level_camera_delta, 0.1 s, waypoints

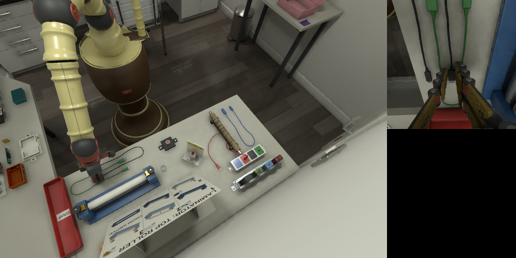R -404 913 236, -19 97 -12, 52 -1 -85, 15. Base. Camera 1757, 4 88 48, 100 -4 0

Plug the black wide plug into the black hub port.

R500470500501501500494 B500500500
